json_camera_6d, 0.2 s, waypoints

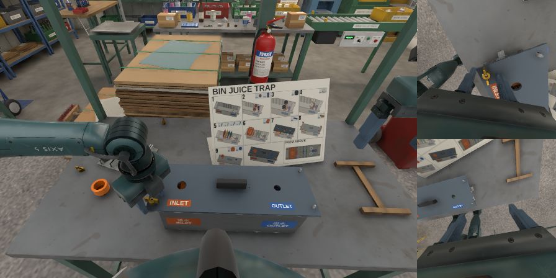R 340 5 361, 1 72 70, 100 2 -3, 96. L -139 151 476, 0 72 69, 59 -56 58, 46. Base. Camera 572, 0 -72 -69
{"right": {"position": [0.340, 0.005, 0.361], "rotation": [0.038, -0.695, 0.718, 0.999, 0.022, -0.032], "gripper": 0.096}, "left": {"position": [-0.139, 0.151, 0.476], "rotation": [-0.804, -0.412, 0.428, 0.595, -0.555, 0.581], "gripper": 0.046}, "base": [0.000, 0.000, 0.000]}

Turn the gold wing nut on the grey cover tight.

{"right": {"position": [0.340, 0.006, 0.361], "rotation": [0.038, -0.695, 0.718, 0.999, 0.022, -0.032], "gripper": 0.096}, "left": {"position": [-0.139, 0.148, 0.473], "rotation": [-0.805, -0.412, 0.428, 0.594, -0.556, 0.581], "gripper": 0.046}, "base": [0.000, 0.000, 0.000]}
